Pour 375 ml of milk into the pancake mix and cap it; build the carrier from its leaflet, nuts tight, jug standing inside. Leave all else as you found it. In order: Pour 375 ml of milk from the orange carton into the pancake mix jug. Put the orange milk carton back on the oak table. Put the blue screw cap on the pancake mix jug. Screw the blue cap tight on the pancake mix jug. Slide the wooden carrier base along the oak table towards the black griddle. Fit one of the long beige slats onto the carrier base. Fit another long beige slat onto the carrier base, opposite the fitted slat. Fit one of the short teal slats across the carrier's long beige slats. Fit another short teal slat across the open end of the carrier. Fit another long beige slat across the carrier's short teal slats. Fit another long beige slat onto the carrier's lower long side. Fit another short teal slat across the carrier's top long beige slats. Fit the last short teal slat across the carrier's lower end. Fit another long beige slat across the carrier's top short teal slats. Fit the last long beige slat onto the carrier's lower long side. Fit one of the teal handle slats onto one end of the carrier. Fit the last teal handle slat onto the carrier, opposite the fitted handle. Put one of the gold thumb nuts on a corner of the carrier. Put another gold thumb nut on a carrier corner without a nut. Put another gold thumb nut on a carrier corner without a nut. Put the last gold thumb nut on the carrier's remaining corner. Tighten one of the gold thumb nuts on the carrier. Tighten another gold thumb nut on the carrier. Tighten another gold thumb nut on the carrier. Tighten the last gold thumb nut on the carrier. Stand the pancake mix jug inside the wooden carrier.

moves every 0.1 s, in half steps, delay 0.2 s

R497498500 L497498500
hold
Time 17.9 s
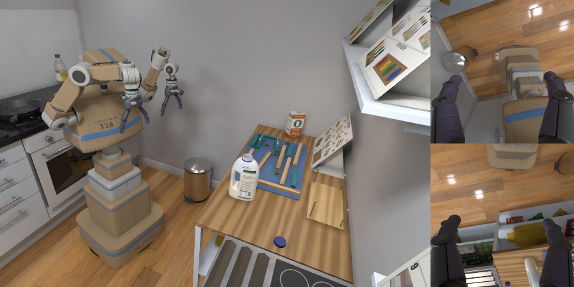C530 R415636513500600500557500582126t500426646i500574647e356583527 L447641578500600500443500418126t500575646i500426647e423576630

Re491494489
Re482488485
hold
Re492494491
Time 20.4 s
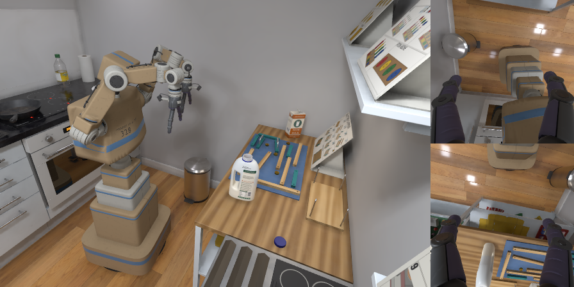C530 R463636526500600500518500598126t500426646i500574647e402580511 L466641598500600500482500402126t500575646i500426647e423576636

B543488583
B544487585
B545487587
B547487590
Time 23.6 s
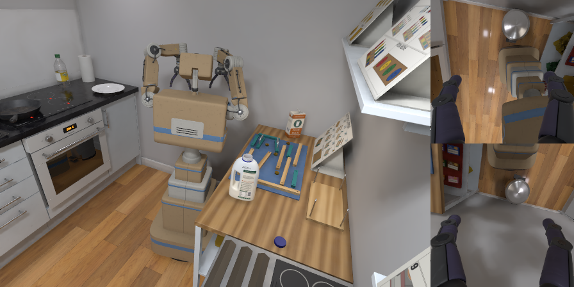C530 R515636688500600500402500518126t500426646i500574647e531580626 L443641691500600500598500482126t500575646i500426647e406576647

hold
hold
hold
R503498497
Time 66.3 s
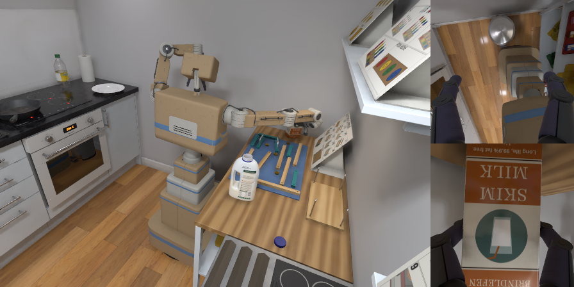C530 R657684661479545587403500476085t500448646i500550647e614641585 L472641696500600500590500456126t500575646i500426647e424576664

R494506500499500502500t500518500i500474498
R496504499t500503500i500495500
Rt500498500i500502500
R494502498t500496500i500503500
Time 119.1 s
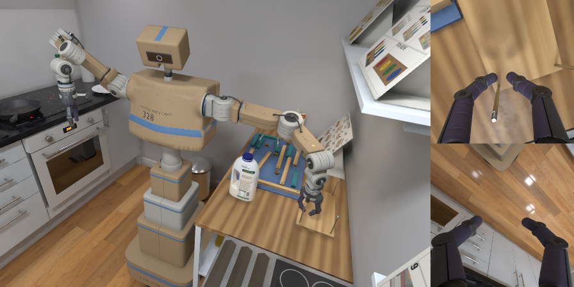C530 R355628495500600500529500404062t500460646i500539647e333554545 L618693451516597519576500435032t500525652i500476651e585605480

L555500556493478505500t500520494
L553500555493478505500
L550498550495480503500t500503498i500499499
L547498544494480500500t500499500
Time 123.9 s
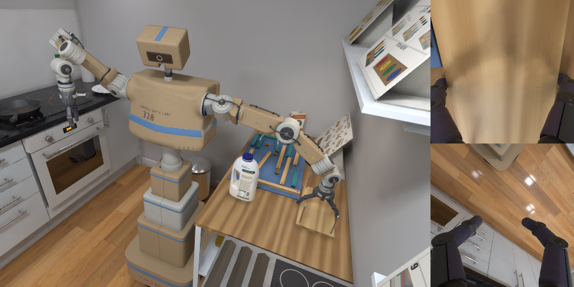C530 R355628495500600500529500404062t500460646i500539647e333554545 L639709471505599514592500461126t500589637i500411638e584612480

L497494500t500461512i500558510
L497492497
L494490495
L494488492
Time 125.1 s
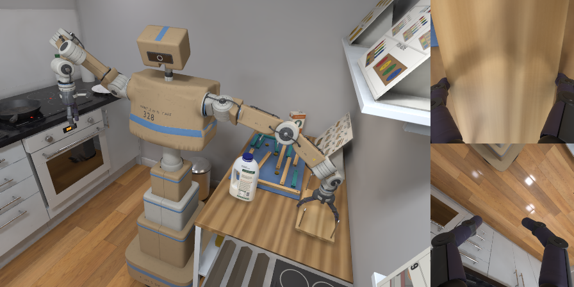C530 R355628495499600500529500404062t500460646i500539647e332554545 L635708462506599514592500461126t500586639i500414639e583613477

L471492444e465534455
L471492442e464534459
L468492445
L460494454
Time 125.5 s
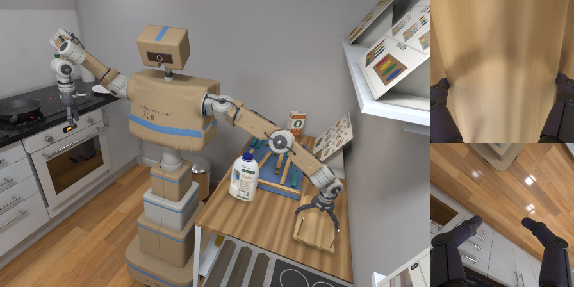C530 R355628495499600500529500404062t500460646i500539647e332554546 L630707450505599514592501461126t500586639i500414639e577618468

L454494464498500499500
L449496489
L441498511500500500500
L438492524
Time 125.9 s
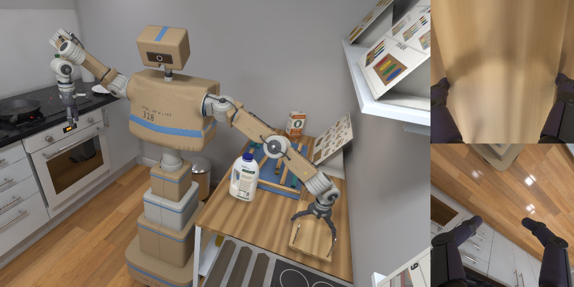C530 R355628495499600500529500404062t500460646i500539647e332554546 L622707440506599513592500461126t500586639i500414639e571621462

L438488524
L440492525
L438494527
L443496525
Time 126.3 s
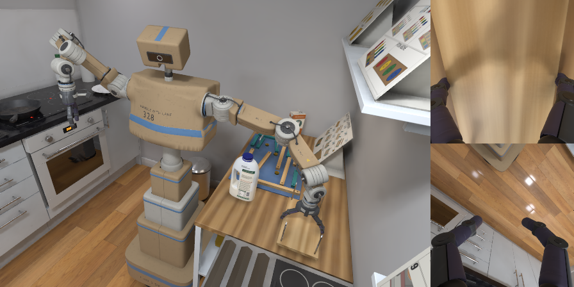C530 R355628495500600500529500404062t500460646i500539647e332554546 L610707444507599513592499461126t500586639i500414639e581610472

L450498523
L463504519
L478506513
L491504508
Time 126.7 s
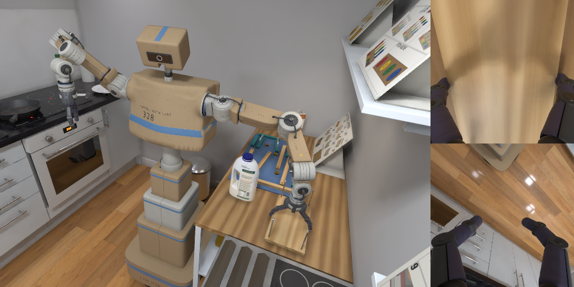C530 R355628495500600500529500404062t500460646i500539647e333554545 L599708448507599514592499461126t500586639i500414639e585606480

hold
hold
L499494502
hold
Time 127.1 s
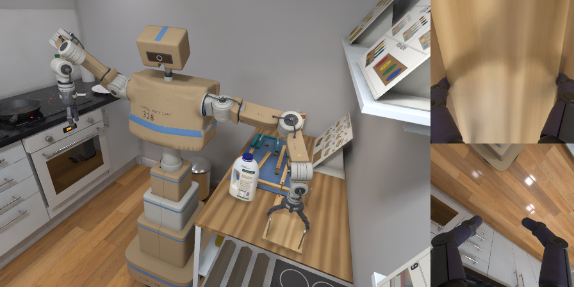C530 R355628495500600500529500404062t500460646i500539647e333554545 L598709449506599514592500461126t500586639i500415639e585606481

hold
hold
Lt500461511i500555510
hold
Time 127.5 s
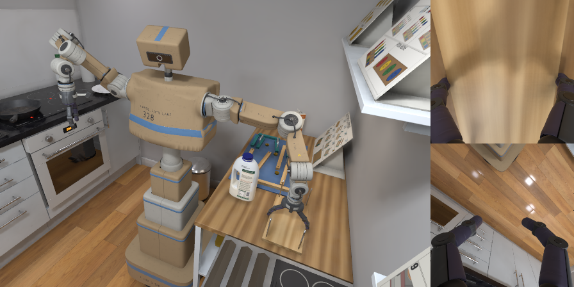C530 R355628495500600500529500404062t500460646i500539647e333554545 L598709449506599514592500461126t500586639i500415639e585606481

hold
hold
L499496502t500471510i500541511
Lt500491504i500513506
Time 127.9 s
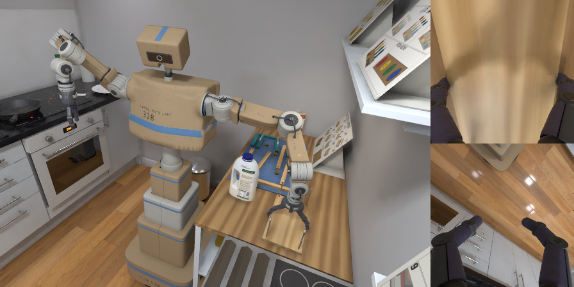C530 R355628495500600500529500404062t500460646i500539647e333554545 L598709449506599514592500461126t500586639i500414639e585606481

Lt500501499i500499499
Lt500503498i500497498
Lt500505497i500496497
Lt500513489i500486492
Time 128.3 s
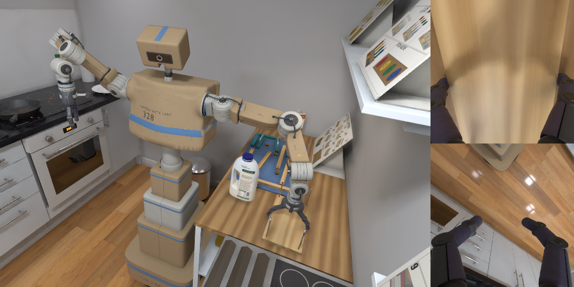C530 R355628495500600500529500404062t500460646i500539647e333554545 L598709449506599514592500461126t500588638i500412638e585606481

Lt500510491i500488493
Lt500506494i500495496
Lt500500499i500502500
Lt500499501i500502501
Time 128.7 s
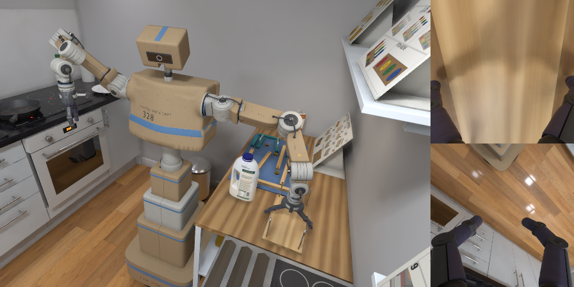C530 R355628495500600500529500404062t500460646i500539647e333554545 L598709448506599514592500461126t500599629i500400631e585606481

Lt500499501
Lt500499501
hold
L499496504
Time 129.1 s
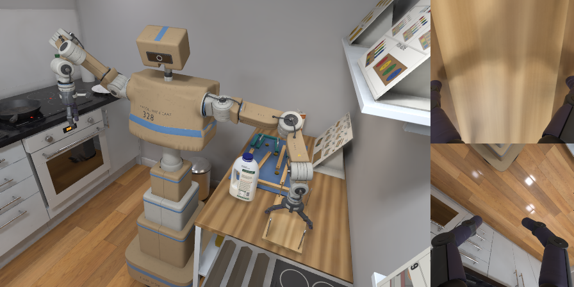C530 R355628495500600500529500404062t500460646i500539647e333554545 L598709449506599514592500461126t500598629i500402632e585606481

L499486504
L497472503
L497448503
L497428503
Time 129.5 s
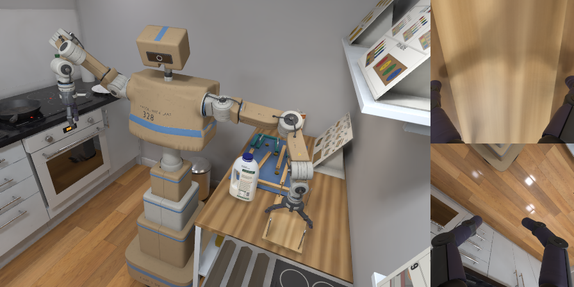C530 R355628495500600500529500404062t500460646i500539647e333554545 L598707449506599514592500461126t500598629i500402632e585606481

L497418503
L499420504
Re500500500 L500424503e500470506
L500422503e496448502
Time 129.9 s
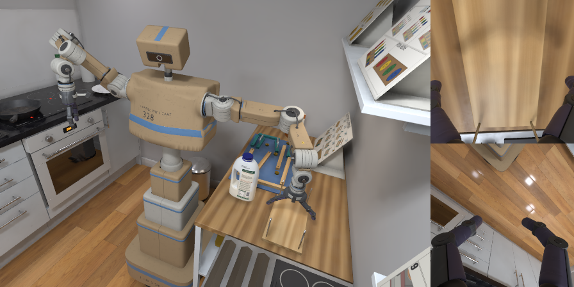C530 R355628495500600500529500404062t500460646i500539647e333554545 L598693449506599513592500461126t500598629i500402632e587602486

L497422503e491436495
L496438502e491450495
L497460500e492468494
L499480502e497488497
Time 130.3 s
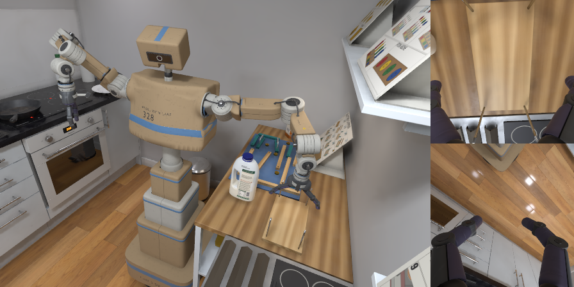C530 R355628495499600500529500404062t500460646i500539647e333554545 L598678449506599514592500461126t500598629i500402632e587593488

hold
hold
hold
hold
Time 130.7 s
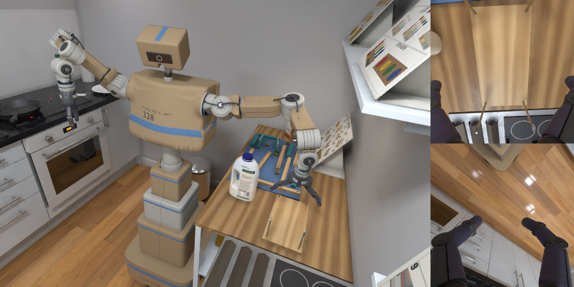C530 R355628495500600500529500404062t500460646i500539647e333554545 L598675449506599514592500461126t500598629i500402632e586588488

Lt500497503i500503502
Lt500490508i500510507
Lt500483513i500518512
Lt500481514i500521513
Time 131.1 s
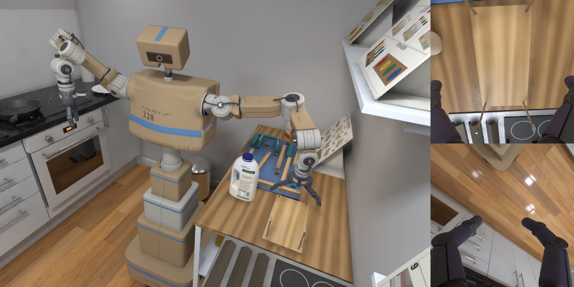C530 R355628495500600500529500404062t500460646i500539647e333554545 L598675449506599514592500461126t500596631i500403632e586588488

Lt500486509
hold
hold
hold
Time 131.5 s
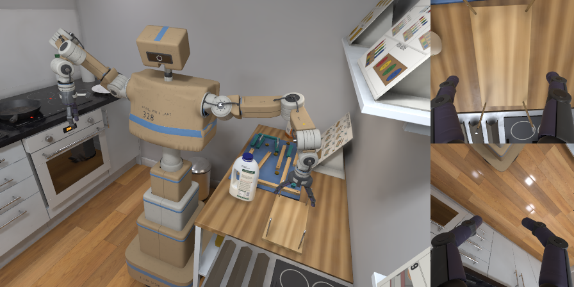C530 R355628495500600500529500404062t500460646i500539647e333554545 L598675449506599514592500461126t500576645i500424645e586588488

L476500529497476497500t500495500i500505500e499472526
L454504558492450494500t500488500i500512500e497448550
L443506577491438495500t500488500i500512500e499448567
L446506583490434497500t500490500i500511500
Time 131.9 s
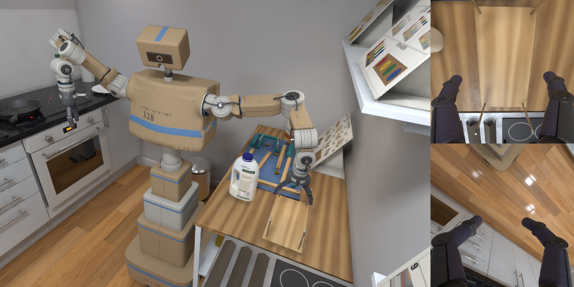C530 R355628495499600500529500404062t500460646i500539647e333554545 L595676452506599513596498471126t500572646i500429647e586587490

L456510583491434498500t500493500i500511500
L465514585493436499500t500495500i500511500
L477514587493436499500t500495500i500511500
L485514589493436499500t500494500i500511500
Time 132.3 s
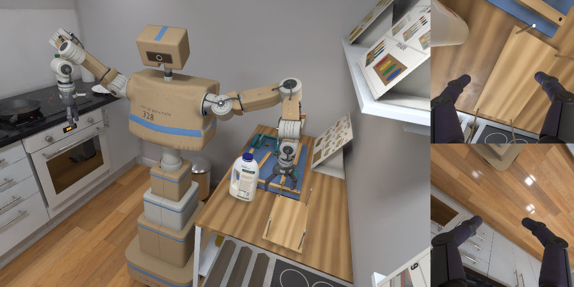C530 R355628495500600500529500404062t500460646i500539647e333554545 L585678468505599509598494517099t500559646i500443647e585578504

L494516591493436499500t500493500i500512500
L503518596494434500500t500493500i500512500
L513520600496434502500t500494500i500512500e478506589
L522522599495434503500t500497500i500512500e474510588
